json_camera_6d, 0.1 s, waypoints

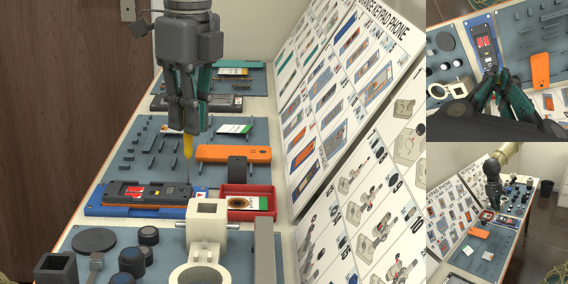R -35 -33 791, -1 92 40, 58 -31 75, 6. Base. Camera 404, 0 -92 -39
{"arm": {"position": [-0.035, -0.033, 0.791], "rotation": [-0.812, -0.241, 0.532, 0.584, -0.314, 0.749], "gripper": 0.006}, "base": [0.000, 0.000, 0.000]}

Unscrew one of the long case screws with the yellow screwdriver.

{"arm": {"position": [-0.036, -0.033, 0.790], "rotation": [-0.313, -0.375, 0.872, 0.950, -0.115, 0.292], "gripper": 0.000}, "base": [0.000, 0.000, 0.000]}
